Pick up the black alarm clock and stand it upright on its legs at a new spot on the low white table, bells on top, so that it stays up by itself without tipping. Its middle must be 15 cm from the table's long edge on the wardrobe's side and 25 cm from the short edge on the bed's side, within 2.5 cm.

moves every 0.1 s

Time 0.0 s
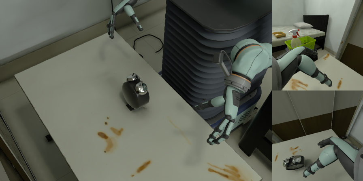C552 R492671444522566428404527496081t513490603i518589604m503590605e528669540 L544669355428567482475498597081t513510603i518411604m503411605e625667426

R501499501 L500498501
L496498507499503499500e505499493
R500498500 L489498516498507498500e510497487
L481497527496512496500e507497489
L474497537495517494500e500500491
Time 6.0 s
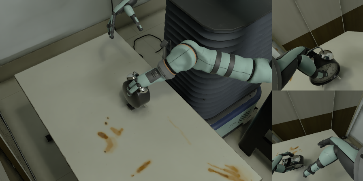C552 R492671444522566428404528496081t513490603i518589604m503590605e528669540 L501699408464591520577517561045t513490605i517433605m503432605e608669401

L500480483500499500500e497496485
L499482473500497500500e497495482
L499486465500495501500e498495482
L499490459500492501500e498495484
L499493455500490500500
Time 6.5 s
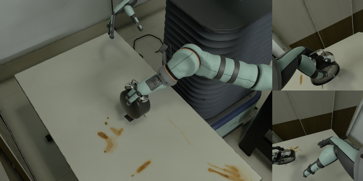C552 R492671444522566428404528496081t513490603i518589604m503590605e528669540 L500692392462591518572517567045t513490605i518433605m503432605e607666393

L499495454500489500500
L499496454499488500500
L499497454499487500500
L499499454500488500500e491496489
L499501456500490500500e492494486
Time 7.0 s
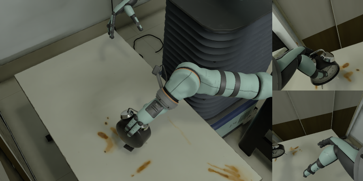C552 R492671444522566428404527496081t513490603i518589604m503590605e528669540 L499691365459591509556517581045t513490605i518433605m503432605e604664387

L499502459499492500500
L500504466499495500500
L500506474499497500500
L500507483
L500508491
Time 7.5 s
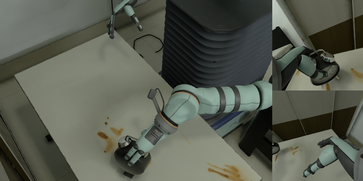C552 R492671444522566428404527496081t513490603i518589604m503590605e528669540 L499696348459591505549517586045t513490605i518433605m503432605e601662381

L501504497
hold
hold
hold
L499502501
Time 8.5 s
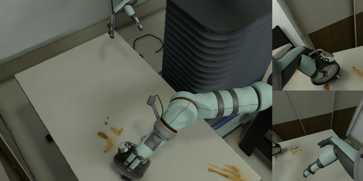C552 R492671444522566428404527496081t513490603i518589604m503590605e528669540 L498700347458591505548518586045t513490605i518432605m503432605e600662382

L500505501
Lt500472494
hold
hold
L500498500500500500500
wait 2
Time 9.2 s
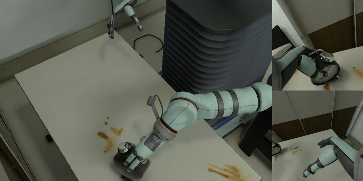C552 R492671444522566428404528496081t513490603i518589604m503590605e528669540 L498700346459591505549517586045t513490605i518432605m503432605e600662382

L501499501
hold
L500497501
L500498500
L500498500
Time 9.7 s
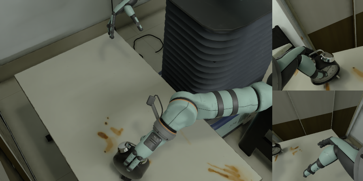C552 R492671444522566428404527496081t513490603i518589604m503590605e528669540 L498700346459591505549517586045t512490605i518432605m503432605e600662382

hold
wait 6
Lt501486498i500510499m500505499
Lt499500500i500501500m500501500
Lt500501500i500499500m500499500
Lt500501500i500498500m500498500
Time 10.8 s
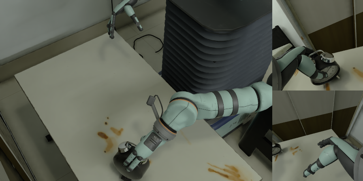C552 R492671444522566428404527496081t513490603i518589604m503590605e528669540 L498700346458591505549517586049t512493605i518432605m503431606e600662382

Lt500501500i500498500m500497500
Lt500502500i500497500m500497500
Lt501506500i500493500m500494500
Lt501504500i500493500
Li500496500
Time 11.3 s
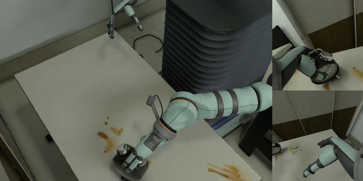C552 R492671444522566428404527496081t513490603i518589604m503590605e528669540 L498700346459591505549517586060t512497605i518424606m503424606e600662382

Li500499500
L502497500t500507500i500494500m500492500
L505495500t500512499i500489499m501485499
L508487499t500512498i500490498m500487499
L510476498i500494499m500494500
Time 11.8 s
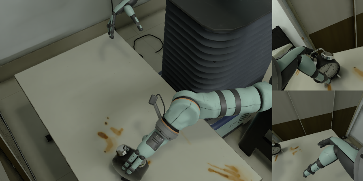C552 R492671444522566428404527496081t513490603i518589604m503590605e528669540 L500697346458591505548517586081t512507604i518413605m504411605e602662381

L513467496
L515459494m500501500
L515458494e512487484
L514462495
L512469495
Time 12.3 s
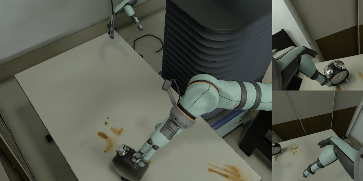C552 R492671444522566428404527496081t513490603i518589604m503590605e528669540 L508677343458591505548518586081t512511603i518411604m503410605e609656375

L509477497
L505485499
hold
L500497500
hold
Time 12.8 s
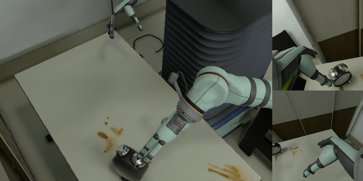C552 R492671444522566428404527496081t513490603i518589604m503590605e528669540 L510671342458591505548517586081t512511603i518411604m503410605e611654373

hold
hold
hold
hold
hold
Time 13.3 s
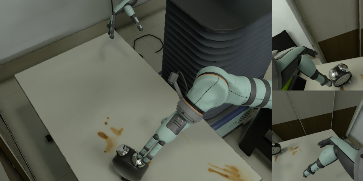C552 R492671444522566428404527496081t513490603i518589604m503590605e528669540 L510671342458591505548517586081t512511603i518411604m503410605e611654373

hold
hold
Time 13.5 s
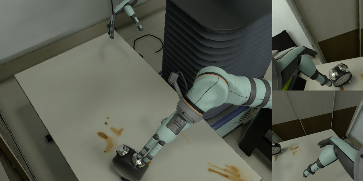C552 R492671444522566428404527496081t513490603i518589604m503590605e528669540 L510671342458591505548517586081t512511603i518411604m503410605e611654373

L501498501
hold
hold
hold
hold
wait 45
done
